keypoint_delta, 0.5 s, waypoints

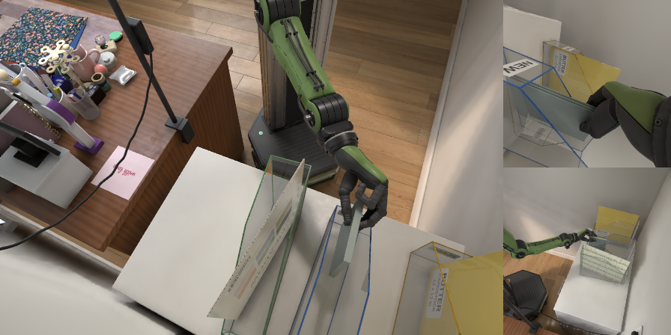R 153 570 169, -32 27 -91, 94 -3 -34, 7, tips 15 36 124, 24 57 125, 7 58 125, -10 42 56. Camera 794, -7 89 45, 100 8 0

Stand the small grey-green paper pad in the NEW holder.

R506558511509498497496499502t504530486i496484493m499487494r500500500
